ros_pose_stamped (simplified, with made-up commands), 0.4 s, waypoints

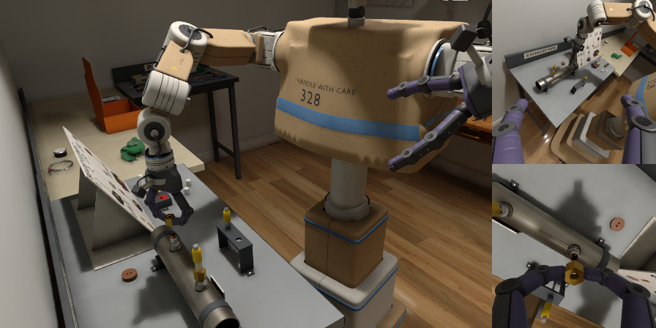R 489 -161 165, 0 0 -100, 26 -97 0, 16, tips 0 -16 129, 0 17 130. L 348 272 455, 21 -80 -56, -81 -46 36, 126, tips 0 75 146, 0 -74 147. Base. Camera 858 495 660, -61 -65 -44, -71 70 -6
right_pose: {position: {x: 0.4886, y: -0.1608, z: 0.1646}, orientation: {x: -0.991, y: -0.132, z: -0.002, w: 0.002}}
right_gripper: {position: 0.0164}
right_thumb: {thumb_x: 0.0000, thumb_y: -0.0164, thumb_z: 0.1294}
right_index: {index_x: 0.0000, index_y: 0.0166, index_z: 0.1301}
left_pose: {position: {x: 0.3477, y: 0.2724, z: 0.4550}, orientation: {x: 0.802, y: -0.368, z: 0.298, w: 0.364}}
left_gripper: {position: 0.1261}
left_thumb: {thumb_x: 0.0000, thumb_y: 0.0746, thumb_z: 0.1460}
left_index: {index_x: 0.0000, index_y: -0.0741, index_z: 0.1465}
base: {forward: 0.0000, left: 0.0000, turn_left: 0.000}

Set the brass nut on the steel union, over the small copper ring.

right_pose: {position: {x: 0.4891, y: -0.1602, z: 0.1430}, orientation: {x: -0.991, y: -0.132, z: 0.000, w: -0.002}}
right_gripper: {position: 0.0016}
right_thumb: {thumb_x: 0.0000, thumb_y: -0.0074, thumb_z: 0.1244}
right_index: {index_x: 0.0000, index_y: 0.0016, index_z: 0.1221}
left_pose: {position: {x: 0.3477, y: 0.2726, z: 0.4549}, orientation: {x: 0.802, y: -0.369, z: 0.299, w: 0.364}}
base: {forward: 0.0001, left: 0.0001, turn_left: 0.000}
